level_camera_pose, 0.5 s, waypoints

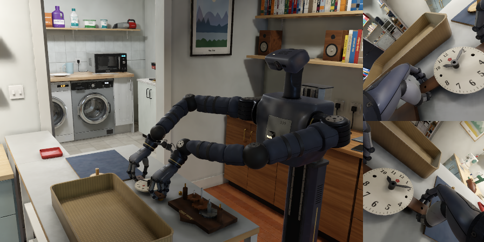R -189 643 1434, -2 100 -2, -85 -2 -53, 28, tips 14 23 124, 23 66 126, 6 66 125, -10 43 56, -22 42 51. L -81 642 1259, -2 100 -2, 85 3 53, 28, tips 16 -24 124, 23 -67 126, 6 -67 126, -10 -43 56, -22 -42 51. Base. Camera 666, 0 25 97, 100 -1 0
R453661609498600498415498447028t500500500i500500500m500500500r500500500l500500500 L480661565498600498585503553028t500500500i500500500m500500500r500500500l500500500 B500500500

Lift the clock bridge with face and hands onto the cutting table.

R453660609498600498415498447036t500495500i500505500m500505500 L480660565498600498585503553037t500505500i500495500m500495500
